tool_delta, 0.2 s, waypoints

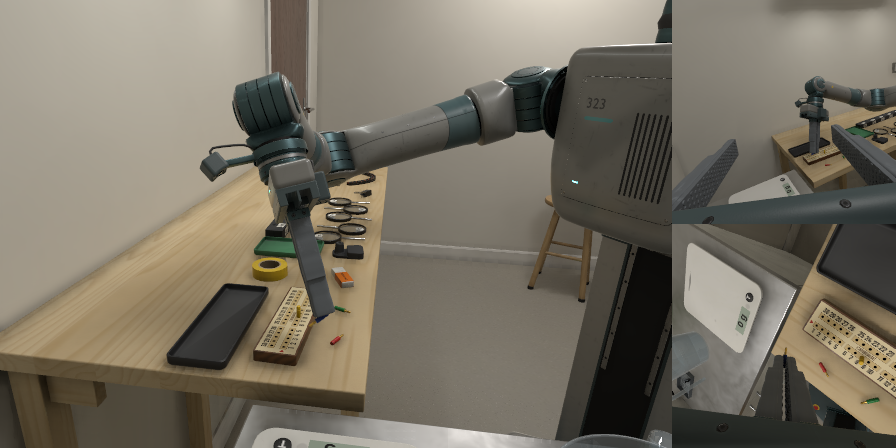R -9 269 485, 30 87 -40, -15 46 88, 4. L 248 52 246, -87 7 48, 48 1 88, 128. Camera 348, 1 32 95, 100 -3 0

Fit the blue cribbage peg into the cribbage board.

R509502491508485519496 L500500500500500500500
